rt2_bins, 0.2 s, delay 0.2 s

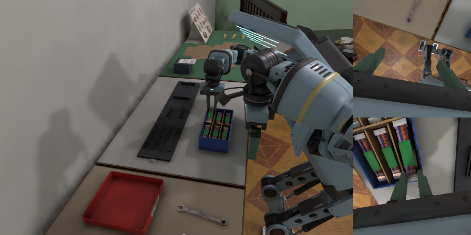R 446 -189 94, -1 -1 -100, 100 -7 0, 22. L 314 357 330, 0 0 -100, 0 -100 0, 110. Base. Camera 392 938 781, 17 -82 -55, -98 -18 -4

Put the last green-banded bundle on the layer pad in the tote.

0 128 128 128 128 128 128 169 128 128 128 128 128 128 0 128 128 128
